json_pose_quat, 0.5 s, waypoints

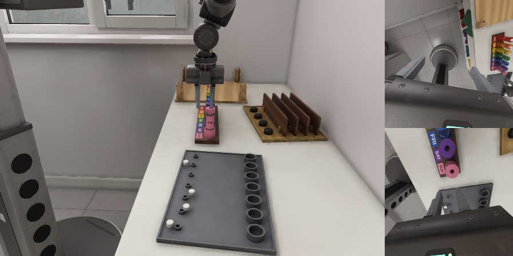R 281 -491 150, 0 0 -100, 47 -88 0, 31. L 457 10 418, 0 0 -100, 0 -100 0, 110. Camera -478 -911 473, 77 47 -42, 52 -85 0
{"right": {"position": [0.281, -0.491, 0.150], "rotation": [0.001, 0.970, 0.242, 0.000], "gripper": 0.031}, "left": {"position": [0.457, 0.010, 0.418], "rotation": [0.000, -1.000, 0.000, 0.000], "gripper": 0.110}}

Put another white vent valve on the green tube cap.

{"right": {"position": [0.112, -0.564, 0.091], "rotation": [0.000, 0.970, 0.242, 0.000]}}
